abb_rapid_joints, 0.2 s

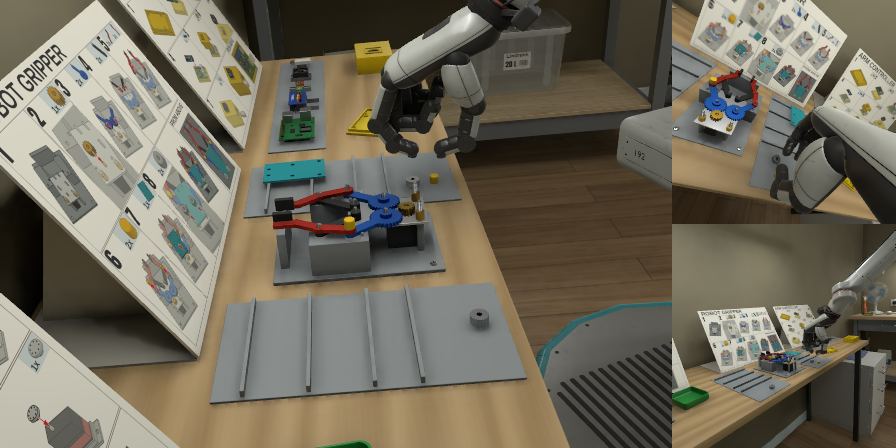R joints 5 -5 138 -58 25 68, 517 -82 847, 1 1 -100, 82 -57 0, 7, tips 25 46 155, 25 87 156, 9 62 105, -14 57 94, -30 55 84. Torso joints 411. Camera 914 695 1255, -28 -82 -50, -93 36 -9
MoveAbsJ [4.6,-5.4,138.0,-57.8,25.4,68.0], vmax, fine, tool0;
g_MoveTo 6.6;
Set_thumb [24.6,46.4,154.7];
Set_index [25.1,86.6,156.5];
Set_middle [9.1,61.9,105.0];
Set_ring [-14.4,57.1,93.7];
Set_little [-30.2,55.4,84.4];
Set_torso [410.9];

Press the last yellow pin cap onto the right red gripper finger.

MoveAbsJ [4.0,-4.9,139.7,-65.6,30.0,79.5], vmax, fine, tool0;
g_MoveTo 6.2;
Set_thumb [24.7,46.3,154.7];
Set_index [24.7,85.4,157.0];
Set_middle [8.8,62.1,105.1];
Set_ring [-14.4,57.1,93.8];
Set_little [-29.7,55.5,84.1];
